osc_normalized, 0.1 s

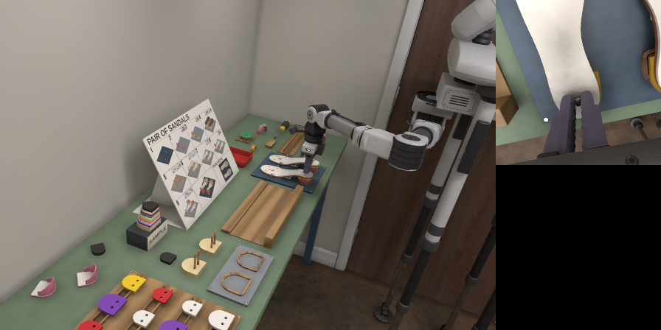R 601 152 62, 0 -2 -100, -1 -100 2, 8. Base. Camera 373 1486 761, 29 -83 -47, -92 -38 11

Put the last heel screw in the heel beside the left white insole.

[0.000, 0.000, 0.000, 0.000, 0.000, 0.000, 0.13, 0.000, 0.000, 0.000]
